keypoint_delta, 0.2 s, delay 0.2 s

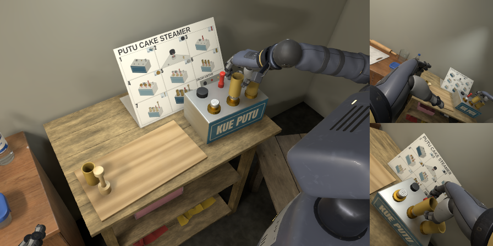R 181 634 758, -4 97 22, -74 -18 64, 35, tips 15 21 124, 24 70 125, 6 72 125, -10 43 56, -22 42 51. L -161 459 148, 37 32 87, 89 15 -43, 96, tips 15 12 123, 21 -106 124, 4 -106 125, -13 -107 122, -28 -104 102. Camera 859, 1 75 66, 100 -2 0

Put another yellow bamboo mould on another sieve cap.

R500515500490496509512502490t501510498i499495499m500494498r500500500l500500500 L501500500499500500499500500
